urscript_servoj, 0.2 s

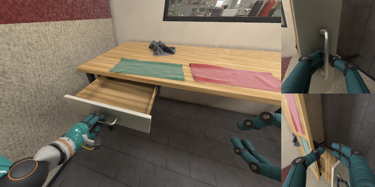R joints 11 52 -43 144 1 -76 -115, 347 -174 847, 71 16 -69, -70 0 -71, 18, tips 0 -18 146, 12 17 146, -12 17 147. L joints 20 55 -76 111 -46 -64 109, 373 243 708, 89 -1 -45, -45 2 -89, 0, tips 0 2 143, 12 -4 144, -12 -4 144. Torso joints 486. Base. Head 15 40. Camera 191 23 1052, 74 20 -64, 26 -97 0
servoj([0.1948, 0.9011, -0.7557, 2.5199, 0.0147, -1.3186, -2.0076]) # right
rq_move(218) # right
set_thumb([0.000, -0.018, 0.146]) # right
set_index([0.012, 0.017, 0.146]) # right
set_middle([-0.012, 0.017, 0.147]) # right
servoj([0.3439, 0.9513, -1.3329, 1.9457, -0.8020, -1.1200, 1.9087]) # left
rq_move(255) # left
set_thumb([0.000, 0.002, 0.143]) # left
set_index([0.012, -0.004, 0.144]) # left
set_middle([-0.012, -0.004, 0.144]) # left
set_torso([0.486])
set_base([0.000, 0.000, 0.0000])
set_head([0.2627, 0.6980])

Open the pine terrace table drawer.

servoj([0.1927, 0.9025, -0.7555, 2.5204, 0.0140, -1.3167, -2.0069]) # right
rq_move(217) # right
set_thumb([0.000, -0.019, 0.146]) # right
set_index([0.012, 0.018, 0.147]) # right
servoj([0.3276, 0.9521, -1.3384, 1.9632, -0.8110, -1.1312, 1.9035]) # left
set_thumb([0.000, -0.017, 0.131]) # left
set_index([0.012, 0.008, 0.137]) # left
set_middle([-0.012, 0.007, 0.138]) # left
